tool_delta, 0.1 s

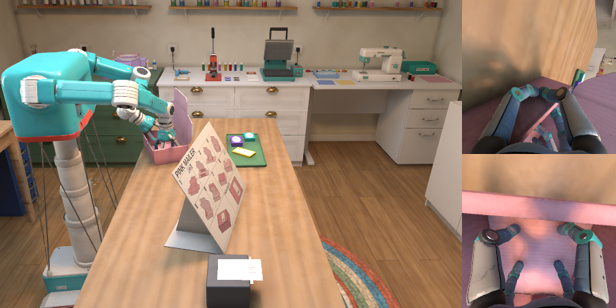R -287 758 1580, 0 100 0, -96 -1 28, 79, tips 0 -47 123, 45 0 123, 0 46 123, -48 0 123. L -338 725 1737, 68 68 29, 16 -52 84, 33, tips 0 8 123, 8 0 122, 0 -38 123, -24 0 123. Base. Camera 773, 0 43 90, 100 -1 0

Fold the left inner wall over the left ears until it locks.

R506503517500501499501t500500500i505500502m500501501r504500501 L504501503499501501467t500478484i471500476m500538484r532500481 B500500500
